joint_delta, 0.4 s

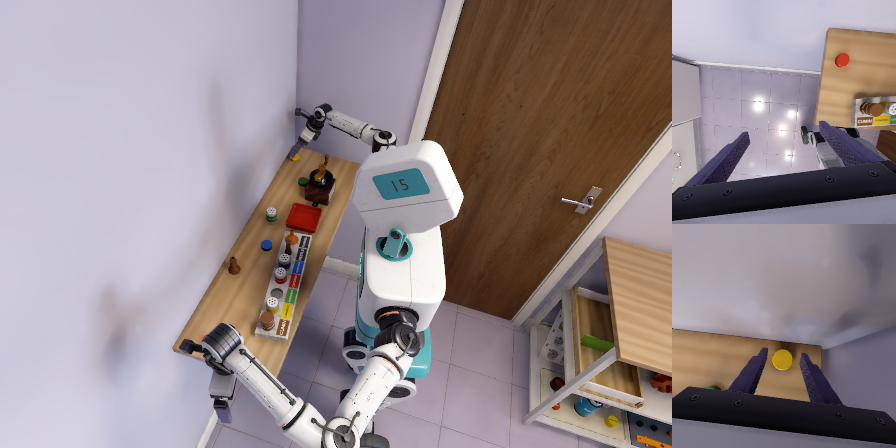R joints 71 87 -75 55 -79 62 -21, 436 -756 54, 43 -11 -90, -25 -97 0, 59. L joints 117 62 -92 93 104 -111 33, 441 370 235, 0 0 -100, 0 -100 0, 128. Torso joints 386. Base. Camera 258 752 1335, -2 -65 -76, -99 -7 9

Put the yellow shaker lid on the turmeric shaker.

R482499491500516476496500
